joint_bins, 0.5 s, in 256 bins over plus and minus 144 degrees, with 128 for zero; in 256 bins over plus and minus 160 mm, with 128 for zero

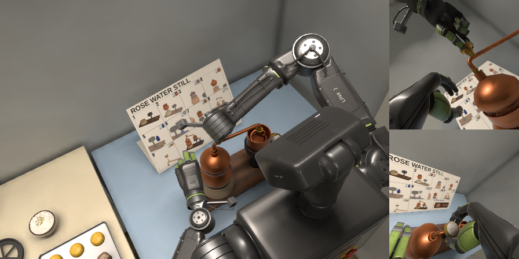R joints 113 7 -105 109 82 -99 135, 422 -10 327, 1 -1 -100, 80 -60 2, 31, tips 14 23 124, 24 70 125, 6 69 125, -11 43 56, -22 41 51. L joints -1 37 -43 129 125 39 -105, 439 97 230, 80 -20 -57, -54 18 -82, 32, tips 15 -24 125, 23 -70 125, 6 -70 125, -10 -40 66, -21 -39 59. Torso joints 467. Base. Camera -156 312 1274, 54 -23 -81, -49 -87 -9

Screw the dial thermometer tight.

128 128 128 127 129 127 129 44 128 128 128 128 128 128 128 128 128 128 128 128 128 128 128 128 128 128 128 128 128 128 84 128 128 128 128 128 128 128 128 128 128 128 128 128 128 128 128 128 128 128
